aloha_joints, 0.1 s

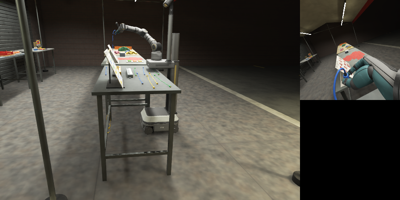R joints -126 -52 -84 86 -124 112 163, 553 -174 1248, 74 -52 -44, -57 -82 2, 3, tips 13 28 104, 13 49 106, 6 38 53. Torso joints 575. Base. Camera 526 2427 1203, -15 -94 -31, -99 15 2
[-2.198, -0.914, -1.474, 1.498, -2.164, 1.955, 2.852, 0.04, 0.013, 0.028, 0.104, 0.013, 0.049, 0.106, 0.006, 0.038, 0.053, 0.575, 0.000, 0.000, 0.000]

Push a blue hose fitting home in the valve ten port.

[-1.800, -0.966, -1.207, 1.886, -2.037, 1.793, 2.738, 0.00, 0.016, 0.043, 0.099, 0.016, 0.035, 0.101, 0.006, 0.038, 0.053, 0.576, 0.000, 0.000, 0.000]
